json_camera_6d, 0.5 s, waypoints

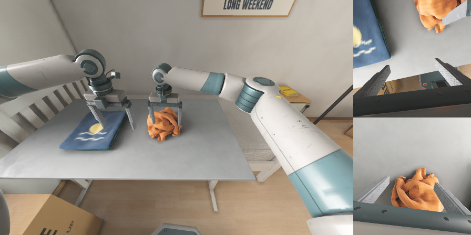R -55 25 635, 0 76 65, -100 -6 7, 128. L -256 35 522, 0 76 65, 100 6 -7, 128. Base. Camera 571, 0 -76 -65
{"right": {"position": [-0.055, 0.025, 0.635], "rotation": [-0.095, 0.645, -0.758, -0.996, -0.061, 0.072], "gripper": 0.128}, "left": {"position": [-0.256, 0.035, 0.522], "rotation": [0.094, -0.644, 0.759, 0.996, 0.061, -0.072], "gripper": 0.128}, "base": [0.000, 0.000, 0.000]}

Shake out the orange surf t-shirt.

{"right": {"position": [-0.070, 0.040, 0.641], "rotation": [-0.094, 0.645, -0.758, -0.996, -0.061, 0.072], "gripper": 0.075}, "left": {"position": [-0.256, 0.035, 0.522], "rotation": [0.094, -0.645, 0.758, 0.996, 0.062, -0.071], "gripper": 0.128}, "base": [0.000, 0.000, 0.000]}
